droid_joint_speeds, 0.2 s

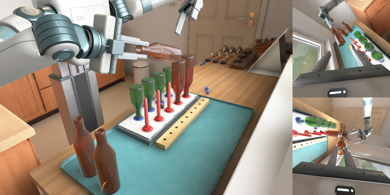R joints 62 61 -48 111 -45 58 -139, 545 -157 350, 2 95 -30, 5 30 95, 24. L joints 118 65 -107 123 -48 38 -78, 528 137 378, 21 -82 -53, -77 20 -61, 88. Torso joints 714. Base. Camera 909 -606 498, -55 69 -47, 80 60 -5

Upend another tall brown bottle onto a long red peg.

[-0.51, -0.05, 0.36, 0.10, 0.49, -0.29, -0.54, 0.99, -0.48, -0.08, 0.18, 0.15, 0.28, -0.69, -0.32, 0.31, -0.001, 0.000, 0.000, 0.00]
